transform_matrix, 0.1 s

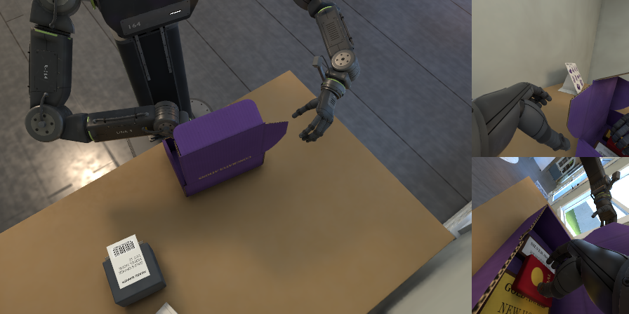R 426 20 51, 28 4 -96, 17 98 9, 35, tips 12 16 104, 18 63 105, 3 63 105, -10 64 102, -23 65 92. L 523 235 182, -6 -78 -62, -92 29 -28, 71, tips 12 3 105, 18 -81 105, 3 -81 105, -10 -81 102, -23 -80 90. Base. Camera 943 -168 1038, -42 21 -88, 44 90 1
right matrix: -0.945 0.173 0.278 0.426 0.190 0.981 0.035 0.020 -0.266 0.086 -0.960 0.051; gripper: 0.035; thumb: 0.012 0.016 0.104; index: 0.018 0.063 0.105; middle: 0.003 0.063 0.105; ring: -0.010 0.064 0.102; little: -0.023 0.065 0.092
left matrix: -0.394 -0.917 -0.061 0.523 -0.551 0.289 -0.783 0.235 0.735 -0.275 -0.619 0.182; gripper: 0.071; thumb: 0.012 0.003 0.105; index: 0.018 -0.081 0.105; middle: 0.003 -0.081 0.105; ring: -0.010 -0.081 0.102; little: -0.023 -0.080 0.090
base: 0.000 0.000 0.000

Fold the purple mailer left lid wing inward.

right matrix: -0.947 0.173 0.271 0.427 0.194 0.980 0.052 0.020 -0.256 0.102 -0.961 0.039; thumb: 0.022 0.016 0.106; index: 0.018 0.064 0.105; little: -0.023 0.066 0.092
left matrix: -0.267 -0.956 -0.125 0.549 -0.498 0.248 -0.831 0.229 0.825 -0.160 -0.542 0.173; thumb: 0.013 0.003 0.105; ring: -0.010 -0.082 0.102; little: -0.023 -0.082 0.089
